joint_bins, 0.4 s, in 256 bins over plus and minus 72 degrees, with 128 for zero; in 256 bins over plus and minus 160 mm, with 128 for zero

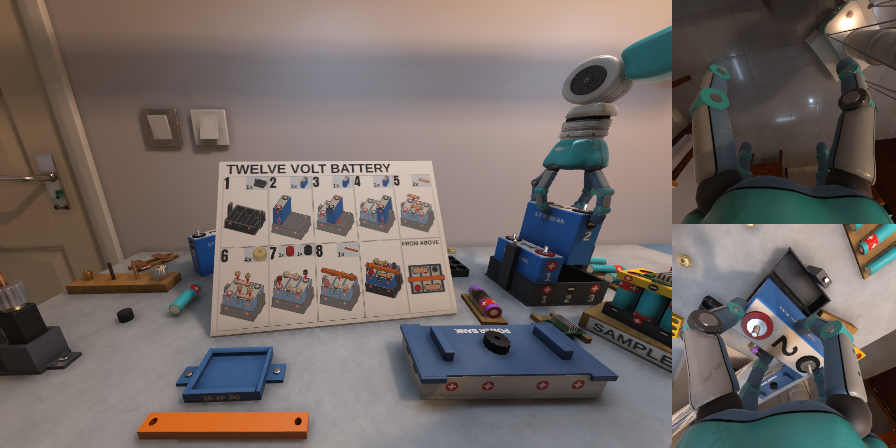R joints 86 128 -104 103 105 -74 -158, 225 -660 177, 0 0 -100, -82 58 0, 103, tips 0 -55 122, 24 0 122, 0 61 123, -24 0 122. L joints 108 99 -91 123 -67 89 -46, 347 376 286, 0 -1 -100, 0 -100 1, 126, tips 0 73 123, 73 0 123, 0 -73 123, -73 0 123. Torso joints 440. Base. Head -37 17. Camera 151 -57 278, 76 -58 -30, -60 -80 0

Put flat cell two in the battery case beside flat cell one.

124 124 119 128 128 141 128 177 128 128 128 128 128 130 128 128 128 128 128 129 128 128 128 128 128 128 128 255 128 128 128 128 128 128 128 128 128 128 128 128 128 128 128 128 128 128
